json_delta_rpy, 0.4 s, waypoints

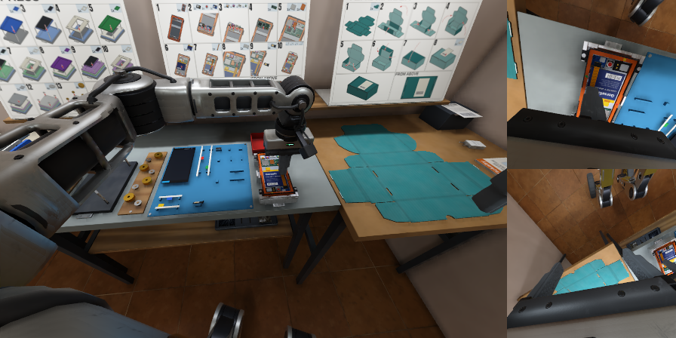R 295 -260 246, 0 0 -100, 0 100 0, 110. L 481 32 52, 1 0 -100, -34 94 0, 0. Base. Head 15 45. Camera 119 21 407, 68 18 -71, 26 -97 0

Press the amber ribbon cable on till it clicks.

{"right": {"position": {"x": 0.3, "y": 0.2, "z": 0.0}}, "left": {"position": {"x": 0.0, "y": 0.3, "z": -8.2}}}
